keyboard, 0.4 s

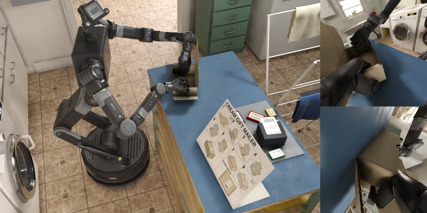R 128 1351 1400, 95 31 -10, 9 5 99, 0, tips 18 37 107, 20 53 108, 7 45 62, -10 43 56, -22 42 51. L 63 1388 1608, -32 94 -9, 0 9 100, 11, tips 17 -36 121, 21 -62 124, 4 -63 123, -12 -65 121, -29 -65 109. Base. Camera 1412, -3 73 68, 100 4 0

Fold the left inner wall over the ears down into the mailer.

R> a3 r27 s1 i1 j1 z10 thumb 0 -10 0 index -1 13 0 middle 0 0 4 ring 0 -2 4 little 0 -1 2 L> x11 thumb 1 -2 0
